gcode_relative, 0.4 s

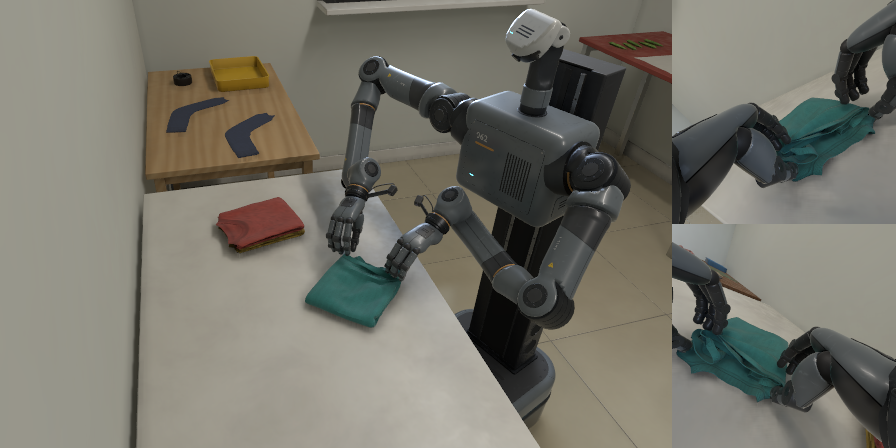R 447 -181 824, 29 34 -89, 85 33 40, 29, tips 17 24 123, 26 70 125, 6 69 124, -15 70 121. L 397 -48 822, 43 -5 -90, -88 -24 -41, 30, tips 17 -24 124, 26 -70 125, 6 -70 124, -15 -70 121. Base. Camera 1124 664 1671, -49 -65 -58, -81 59 2

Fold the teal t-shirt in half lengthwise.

T1 G91 G1 X-7.2 Y-3.6 Z2.8 A0.0 B0.0 C0.0 S29.6
T2 G91 G1 X-6.8 Y-3.0 Z2.6 A0.0 B0.0 C0.0 S29.2
